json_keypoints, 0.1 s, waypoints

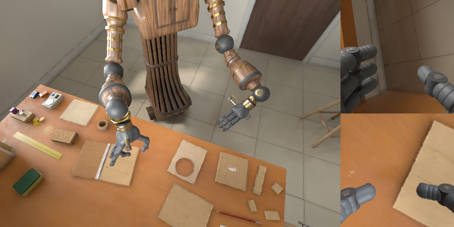R 673 -404 831, 39 -1 -92, -5 -100 -1, 45, tips 0 -34 134, 23 101 130, 0 29 130, -23 101 130. L 664 66 729, 3 -71 -70, -34 65 -68, 49, tips 0 34 145, 23 -32 146, 0 -32 146, -23 -32 146. Camera 984 -352 1545, -51 19 -84, 39 92 -3
{"right": {"points": [626.5, -402.3, 941.7, 674.3, -371.2, 831.3, 671.4, -435.9, 830.7], "thumb": [0.0, -33.7, 134.0], "index": [23.0, 100.8, 130.4], "middle": [0.0, 28.8, 130.4], "ring": [-23.0, 100.7, 130.5]}, "left": {"points": [660.8, 151.8, 812.9, 652.7, 88.8, 705.5, 675.7, 44.0, 751.9], "thumb": [0.0, 34.2, 144.8], "index": [23.0, -32.0, 146.4], "middle": [0.0, -32.0, 146.4], "ring": [-23.0, -32.0, 146.4]}}

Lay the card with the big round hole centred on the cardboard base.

{"right": {"points": [675.7, -300.0, 934.8, 722.6, -292.4, 820.2, 693.9, -347.9, 821.8], "thumb": [0.0, -32.1, 129.6], "index": [23.0, 102.3, 129.5], "middle": [0.0, 27.0, 129.3], "ring": [-23.0, 103.0, 128.7]}, "left": {"points": [662.2, 152.5, 811.4, 653.9, 89.6, 703.8, 677.3, 44.4, 750.8], "thumb": [0.0, 34.6, 144.8], "index": [23.0, -32.5, 146.2], "middle": [0.0, -32.5, 146.2], "ring": [-23.0, -32.5, 146.2]}}
